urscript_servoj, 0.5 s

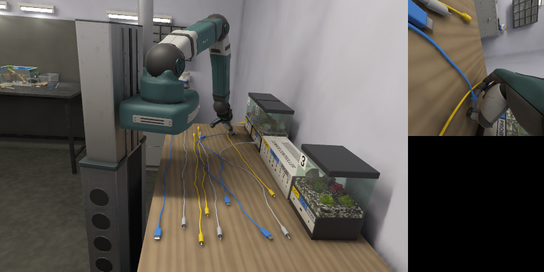R joints -70 64 101 -33 -49, 284 563 8, 54 16 -83, -28 96 0, 4, tips 17 31 109, 18 57 110, 7 44 65. Torso joints 721. Base. Camera 278 -789 491, -10 93 -35, 99 14 8
servoj([-1.2167, 1.1140, 1.7541, -0.5752, -0.8469])
rq_move(244)
set_thumb([0.017, 0.031, 0.109])
set_index([0.018, 0.057, 0.110])
set_middle([0.007, 0.044, 0.065])
set_torso([0.721])
set_base([0.000, 0.000, 0.0000])

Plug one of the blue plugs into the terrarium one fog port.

servoj([-1.2008, 1.1075, 1.5743, -0.3769, -0.7842])
rq_move(255)
set_thumb([0.019, 0.044, 0.101])
set_index([0.021, 0.041, 0.101])
set_middle([0.007, 0.046, 0.062])
set_base([0.000, 0.000, -0.0003])
